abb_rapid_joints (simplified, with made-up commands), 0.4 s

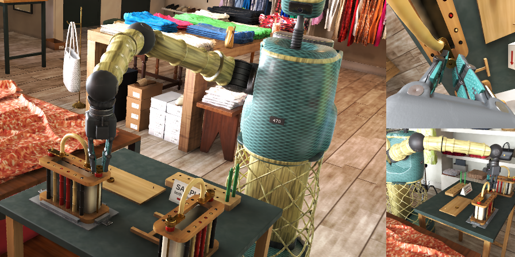R joints 116 35 54 63 118 83 162, 942 -368 185, 0 0 -100, -61 79 0, 20. Torso joints 540. Base. Camera 2037 277 801, -88 -30 -36, -36 93 10
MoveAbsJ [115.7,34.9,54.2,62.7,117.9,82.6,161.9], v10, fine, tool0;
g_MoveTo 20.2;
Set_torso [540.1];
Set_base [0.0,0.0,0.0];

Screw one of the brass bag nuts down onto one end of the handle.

MoveAbsJ [115.7,34.9,54.2,62.8,117.9,82.5,162.1], v10, fine, tool0;
g_MoveTo 35.6;
